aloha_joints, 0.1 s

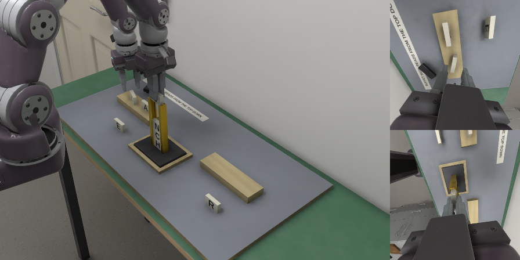R joints -22 21 22 98 0 39 -78, 418 -42 215, -1 -1 -100, 98 18 -1, 10. L joints 4 34 30 94 0 22 -103, 443 218 101, 1 0 -100, -99 15 -1, 34. Torso joints 847. Base. Camera -10 -1009 871, 39 70 -59, 87 -49 0
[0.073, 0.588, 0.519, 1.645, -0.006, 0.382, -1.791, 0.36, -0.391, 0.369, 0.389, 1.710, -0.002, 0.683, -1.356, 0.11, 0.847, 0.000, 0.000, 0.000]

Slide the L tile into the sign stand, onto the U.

[0.072, 0.597, 0.520, 1.638, -0.006, 0.379, -1.790, 0.36, -0.390, 0.376, 0.394, 1.709, 0.000, 0.673, -1.357, 0.00, 0.847, 0.000, 0.000, 0.000]
